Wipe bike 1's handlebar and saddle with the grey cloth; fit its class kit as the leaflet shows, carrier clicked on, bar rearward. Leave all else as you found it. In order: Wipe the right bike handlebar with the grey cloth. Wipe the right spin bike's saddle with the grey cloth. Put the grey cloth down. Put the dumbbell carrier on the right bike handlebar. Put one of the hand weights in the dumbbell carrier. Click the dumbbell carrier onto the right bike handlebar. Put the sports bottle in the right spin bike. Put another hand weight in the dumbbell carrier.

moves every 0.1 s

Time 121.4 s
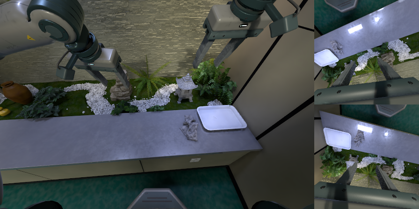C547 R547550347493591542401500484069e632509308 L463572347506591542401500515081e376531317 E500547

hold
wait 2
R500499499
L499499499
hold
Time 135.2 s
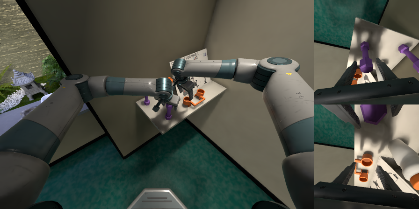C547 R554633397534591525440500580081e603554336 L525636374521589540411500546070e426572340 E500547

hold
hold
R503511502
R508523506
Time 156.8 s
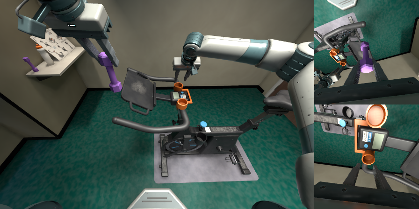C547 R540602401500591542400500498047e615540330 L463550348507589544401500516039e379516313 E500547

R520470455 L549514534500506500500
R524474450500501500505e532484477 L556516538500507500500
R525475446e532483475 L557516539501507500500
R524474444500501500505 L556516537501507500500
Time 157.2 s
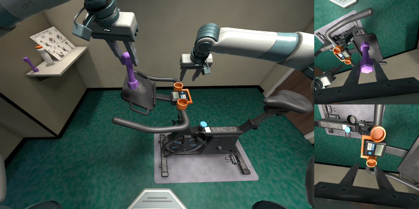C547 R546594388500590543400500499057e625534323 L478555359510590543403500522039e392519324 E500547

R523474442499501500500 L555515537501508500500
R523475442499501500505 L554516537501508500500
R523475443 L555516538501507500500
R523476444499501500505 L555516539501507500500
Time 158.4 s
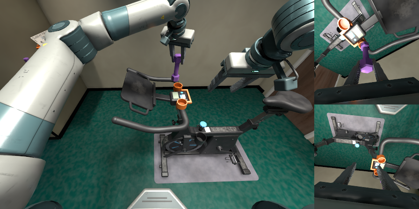C547 R566573340500590543400499502077e648523296 L534574400520590539412500547039e443531342 E500547

R498499498 L523526517
L511528507
L504525501501501500500
L500520498
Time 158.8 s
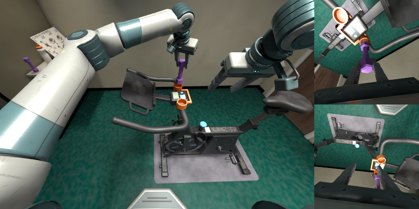C547 R566573340501591542400500502077e648523296 L540584405521590539413499549039e450537342 E500547

L499517499
L498516499
L498515499
L499515498
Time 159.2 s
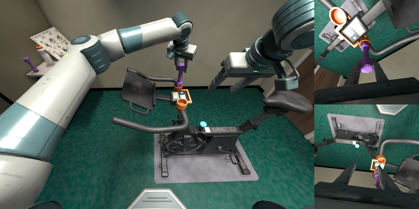C547 R566573340501591542400500502077e648523296 L540590405521590539413499549039e449541343 E500547

L499515498
L499513498
L499508498
hold
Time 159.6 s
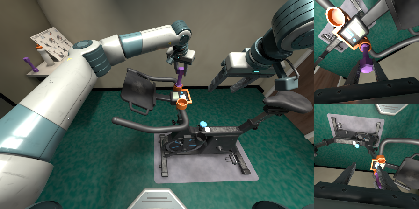C547 R566573340501591542400500502077e648523296 L541595405521590539413499549039e449543343 E500547

hold
L499502499
hold
hold
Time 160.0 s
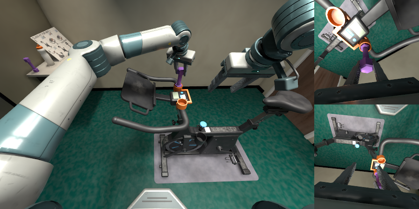C547 R567573340501591542400500502077e648523296 L541595405522589539413499549039e449544343 E500547

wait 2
R498499500
hold
R497499500
R498499500
hold
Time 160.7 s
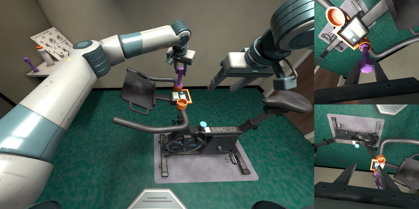C547 R566573340501591542400500502077e648523297 L541595405522589539413499549039e449544343 E500547

hold
hold
L499498499
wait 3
L499497498
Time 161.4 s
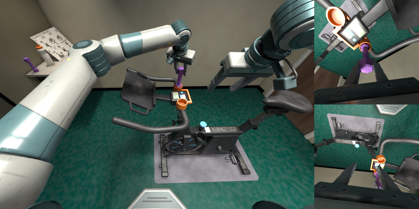C547 R566573340500591542400500502077e648523296 L540595405521590539413499549039e449543343 E500547

hold
hold
hold
L499499499500500500529
hold
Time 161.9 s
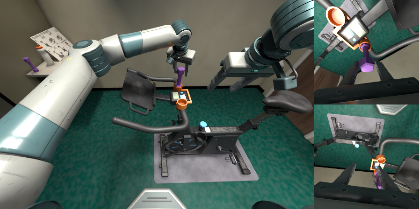C547 R566573340501591542400500502077e648523296 L541594405521590539413499549069e449543343 E500547

hold
L498500498
L497497497
L495486492
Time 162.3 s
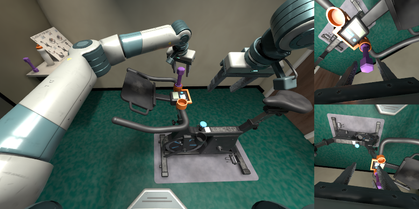C547 R566573340500591542400500502077e648523296 L540594405521590539413499549068e449543343 E500547

L491475486
L486467481
L480467477500499499500
L469473472499497500500
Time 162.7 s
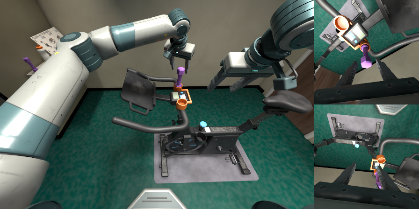C547 R566573340500591542400500502077e648523296 L536585399521589539413499549068e443538343 E500547

L458480467499495500500
L449486464499493500500
L445489461499492500500
L443491460499492500500
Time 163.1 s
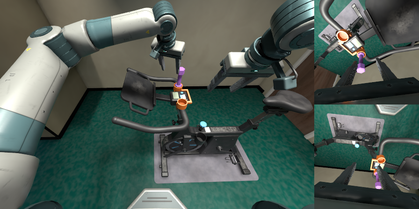C547 R566573340500591542400500502077e648523296 L520580387519589541409500542068e428534341 E500547

L443492460499492501500
L443493460498492501500
L443493460498492501500
L443493460498493500500
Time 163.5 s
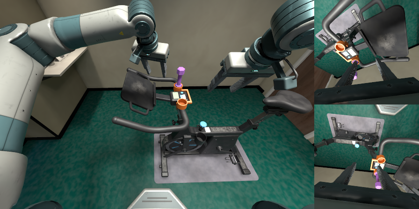C547 R566573340500591542400499502077e648523296 L501577375515590542406500533068e411532336 E500547

L442493460498493500500
L442492460499492500500
L442492460499492501500
L443492460499492501500
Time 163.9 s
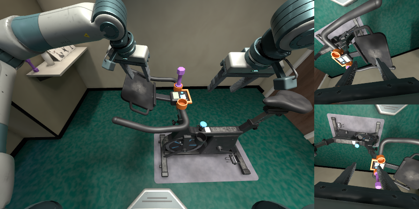C547 R566573340500591542400500502077e648524296 L483575362511590543403500525068e394530329 E500547

L443493460498492501500
L443493460498492501500
L447494462498493501500
L463495473
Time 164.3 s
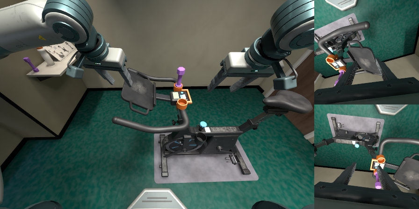C547 R566573340500591542400500502077e648524296 L465573349507590543401500517068e379529318 E500547

L480497485499497500500
hold
hold
hold
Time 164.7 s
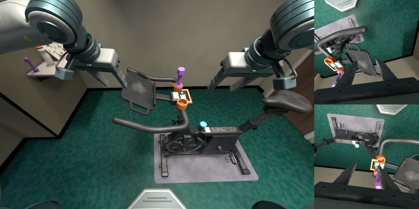C547 R566573341501591542400500502077e648524297 L462572347507590542401500515068e375529315 E500547

hold
hold
hold
L500499500
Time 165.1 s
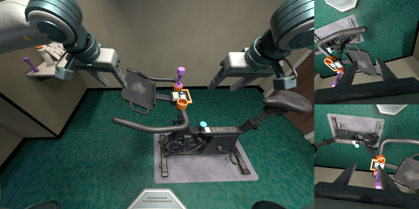C547 R566572341501591542400500502077e648524297 L462572347507591542401500515068e375529315 E500547

L500500500
hold
hold
hold
B500501501
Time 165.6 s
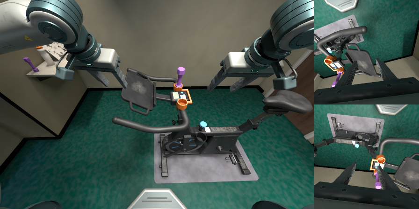C547 R566573341501591542400500502077e648523297 L462573348507591542401500515068e375529315 E500547

B499508505
B497521511
B495535518
B494547525
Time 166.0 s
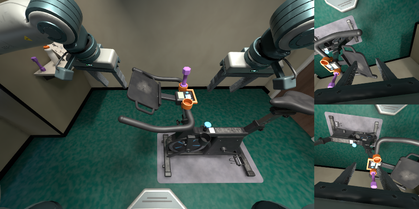C547 R565573340500591542400499502077e645523297 L461572347506591542401499515068e371530314 E500547

B492555530
B491558532
B491558532
B492554530
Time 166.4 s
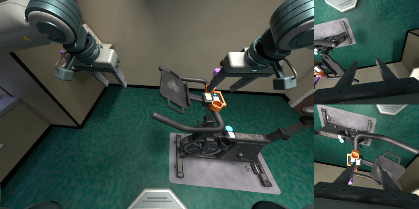C547 R567572340501591542400500502077e650523296 L462573347507591542401501515068e376529315 E500547

B493547527
B494537522
B496525514
B499511506
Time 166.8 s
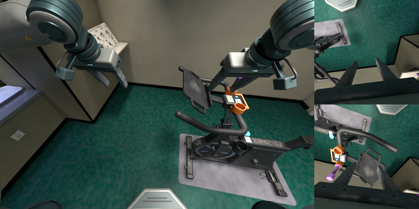C547 R567572341501591542400500502077e651524297 L463573348507591542401501515068e377529315 E500547

L506498499 B503503503
B508502504
B514505506
R494499500500500499500 B520509510
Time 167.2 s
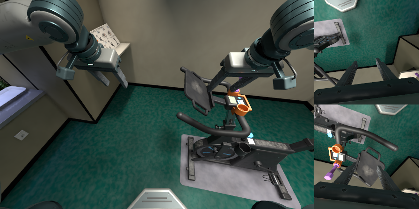C547 R566573341500590543400499502077e646524298 L462572348506591542401500515068e373530316 E500547

B526513514
B531515516
R499499500 B535517518
B540519521
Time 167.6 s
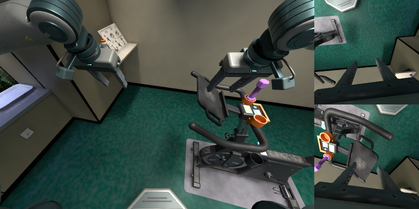C547 R566573341501591543400500502077e648523297 L462573348507591542401500515068e375530315 E500547

B544521523
R499499499 B547522525
B551524527
B554526528
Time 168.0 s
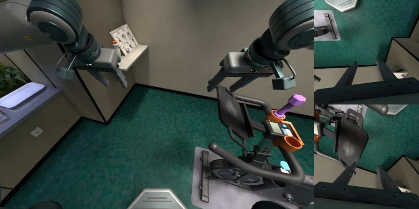C547 R566573341501590543400500502077e648523297 L462572348506591542401500515068e374529316 E500547

B555527529
B556528530
B558528531
B558528531
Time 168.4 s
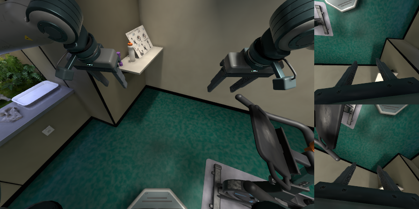C547 R566573340501591543400500502077e648523297 L462572348507591542401500515068e375529315 E500547

B557528530
B556527530
B555526529
B552525528
